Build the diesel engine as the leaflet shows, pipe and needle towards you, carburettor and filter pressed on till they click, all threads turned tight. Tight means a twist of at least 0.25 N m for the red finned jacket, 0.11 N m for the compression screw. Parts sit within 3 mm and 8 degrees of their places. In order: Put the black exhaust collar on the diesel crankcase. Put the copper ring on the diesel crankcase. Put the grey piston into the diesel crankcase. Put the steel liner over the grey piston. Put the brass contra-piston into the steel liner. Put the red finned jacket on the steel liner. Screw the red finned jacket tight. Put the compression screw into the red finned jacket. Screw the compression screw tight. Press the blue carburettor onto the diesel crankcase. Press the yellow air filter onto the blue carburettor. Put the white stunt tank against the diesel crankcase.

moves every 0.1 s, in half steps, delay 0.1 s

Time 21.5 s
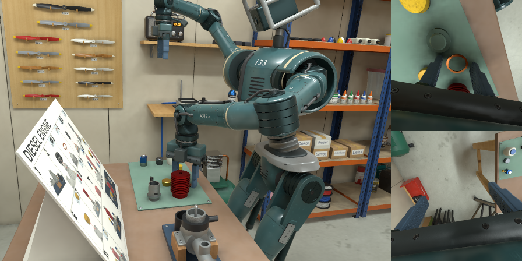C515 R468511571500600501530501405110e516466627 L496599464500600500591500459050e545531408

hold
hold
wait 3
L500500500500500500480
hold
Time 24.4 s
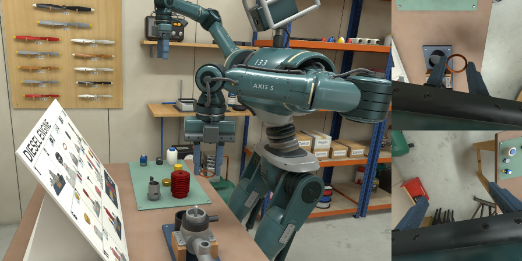C515 R467511571500600501530501405110e516466627 L510568411500600501600500508037e583519397

L480498400498480500500
L482502409498482500500
L483506421498484500500
L486514441498488501500
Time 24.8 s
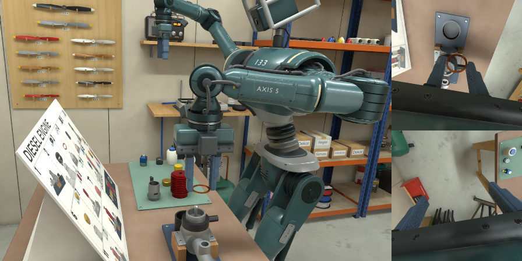C515 R468511571500600501530501405110e516466627 L506567390500600501597499523037e581519397

L490524460498492501500
L495528480
L497526495500498500500
L500514500
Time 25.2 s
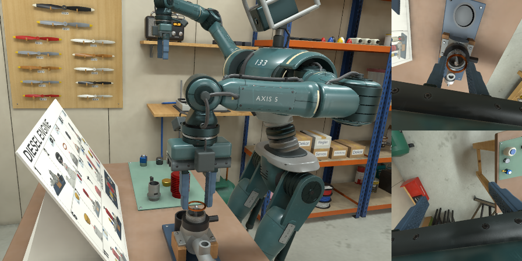C515 R468511571500600501530501405110e516466627 L504572383500600500596500528037e578520397

hold
hold
hold
L500502500
L500504500
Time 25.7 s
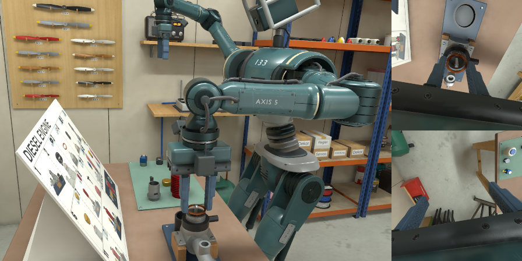C515 R468511571500600501530501405110e516466627 L504573383500600500596500529037e578521397

L500506500
L500508500
L500508500
L500508500
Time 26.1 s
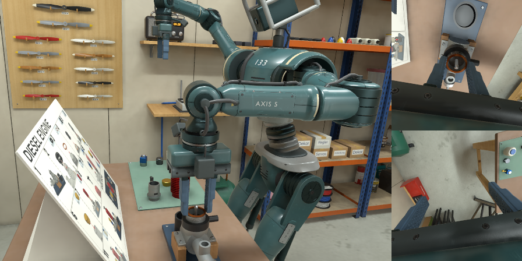C515 R468511571500600501530501405110e516466627 L504575383500600500596500529037e578521397

hold
L500500500
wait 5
L500500500500500500511
hold
